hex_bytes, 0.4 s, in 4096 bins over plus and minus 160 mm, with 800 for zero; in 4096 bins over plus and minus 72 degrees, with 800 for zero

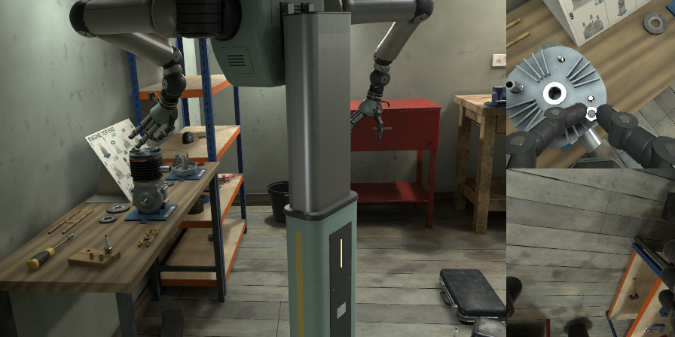R 419 394 1838, -23 96 13, -96 -21 -18, 117, tips 0 -68 145, 23 67 147, 0 67 147, -23 67 147. L -349 316 1602, -40 81 42, 74 1 67, 5, tips 0 13 144, 23 -89 140, 0 -10 146, -23 -87 141. Base. Camera 596, -1 27 96, 100 5 0

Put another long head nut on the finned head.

8008008008008008001118008008008008008008008008008008008008257F787D800800800FFF800800800800800800800800800800800800800800800
